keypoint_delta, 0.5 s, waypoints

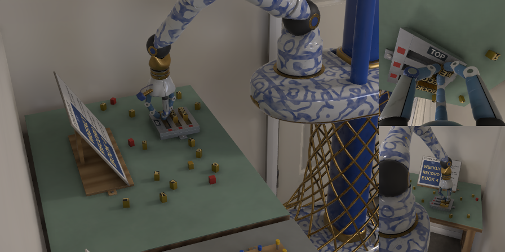R -131 951 1744, -3 99 11, -33 -12 94, 13, tips 0 -12 145, 13 5 146, -16 6 146. Base. Camera 990, -2 50 87, 100 5 0

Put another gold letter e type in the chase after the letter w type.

R500499500504502489496499511t500492501i505506500m498504500
